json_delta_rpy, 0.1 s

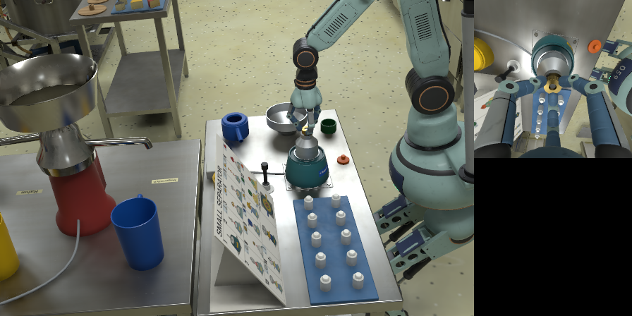R 315 -33 186, 0 0 -100, -94 35 0, 22, tips 0 -20 145, 17 9 145, -16 9 145. Base. Camera 488 1333 1063, 3 -82 -58, -100 2 -9

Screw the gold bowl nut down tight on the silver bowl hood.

{"arm": {"position": {"x": 0.2, "y": -0.3, "z": 0.4}, "rotation": {"roll": 0.0, "pitch": 0.0, "yaw": -9.5}, "grip": 0.05}}
